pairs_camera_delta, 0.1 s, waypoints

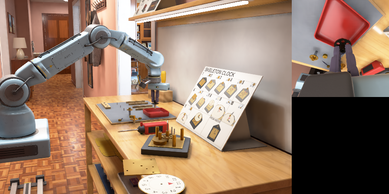R 42 13 1516, 0 98 19, 89 8 -44, 10. Base. Camera 387, 0 -98 -19

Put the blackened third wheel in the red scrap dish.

position x=+0 y=+8 z=+1 rotation rx=+0.0 ry=-0.2 rz=-0.2 grip=-10 | base forward=+0 left=+0 turn_left=+0.0
